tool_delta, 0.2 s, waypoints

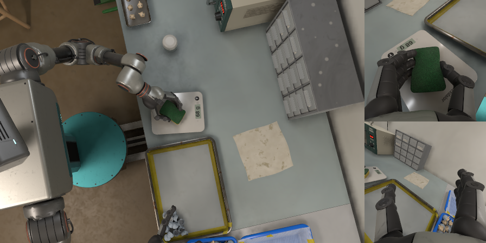R 11 1105 -254, 78 7 62, 59 -44 -68, 126, tips 0 -75 145, 23 74 147, 0 74 147, -23 74 147. L -36 1305 160, 69 58 -43, -61 14 -78, 49, tips 0 37 145, 23 -26 147, 0 -30 147, -23 -29 147. Camera 2104, 0 100 9, 100 0 0

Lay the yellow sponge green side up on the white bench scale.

R500500500 L500500500500500500485t500497500i500500500m500503500r500502500
